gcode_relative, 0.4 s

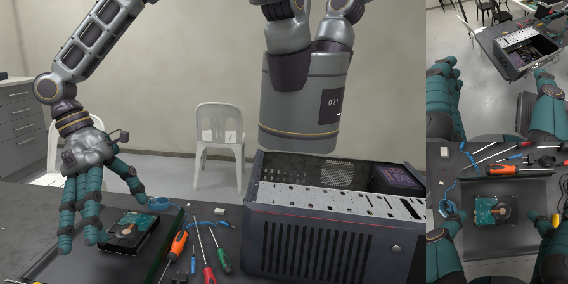R 165 -876 69, 38 27 -89, 65 -76 4, 170, tips 0 -100 232, 37 165 206, 0 97 235, -37 165 206. L 621 -4 386, 20 -82 -54, -97 -23 -1, 202, tips 0 120 232, 37 -117 234, 0 -117 234, -37 -117 234. Camera 852 -1088 489, -77 56 -31, 58 81 2

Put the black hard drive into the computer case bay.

T1 G91 G1 X0.7 Y0.5 Z-3.4 A0.1 B0.2 C0.3 S169.9
T2 G91 G1 X-0.2 Y0.4 Z0.1
